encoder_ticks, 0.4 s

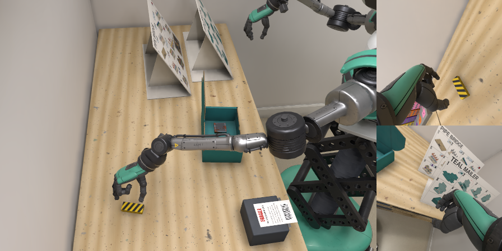R joints 59 36 -41 108 54 -93 21, 514 -112 211, -10 -6 -99, 88 46 -11, 28, tips 15 25 124, 21 68 125, 4 68 125, -13 69 122, -28 71 110. L joints 85 69 -99 49 62 -42 21, 510 733 83, -20 38 -90, -88 -47 0, 39, tips 16 -10 124, 15 -84 125, 6 -44 74, -10 -40 66, -21 -39 59. Torso joints 269. Base. Camera 63 1103 1001, 37 -57 -73, -83 -56 2
2724,2453,1581,3275,2660,993,2288,28,15,25,124,21,68,125,4,68,125,-13,69,122,-28,71,110,3012,2833,917,2608,2752,1571,2282,39,16,-10,124,15,-84,125,6,-44,74,-10,-40,66,-21,-39,59,269,0,0,2048

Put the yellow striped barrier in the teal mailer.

2724,2453,1581,3275,2660,993,2288,28,15,26,124,21,68,125,4,68,125,-13,69,122,-27,71,110,3012,2832,917,2608,2752,1571,2282,63,15,6,124,15,-100,126,6,-44,74,-10,-41,65,-21,-39,59,269,0,0,2048
